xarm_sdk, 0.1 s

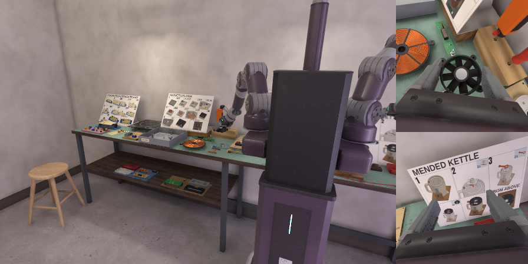R 526 -425 289, 84 -9 -54, -11 -99 0, 94. L 528 530 124, 37 61 -70, 86 -51 1, 79. Base. Camera -968 2 575, 86 41 -29, 43 -90 -1
right.set_servo_cartesian([525.6, -425.1, 288.6, -179.8, -57.4, -6.7])
right.set_gripper_position(850)
left.set_servo_cartesian([527.7, 530.3, 123.6, 178.9, -45.5, 59.8])
left.set_gripper_position(711)
base.move(0.0, 0.0, 0.0)

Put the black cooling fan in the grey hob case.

right.set_servo_cartesian([526.6, -426.7, 290.6, -179.7, -57.8, -7.7])
left.set_servo_cartesian([513.6, 584.4, 127.4, 179.3, -45.9, 68.1])
left.set_gripper_position(620)
base.move(0.0, -0.1, 0.0)
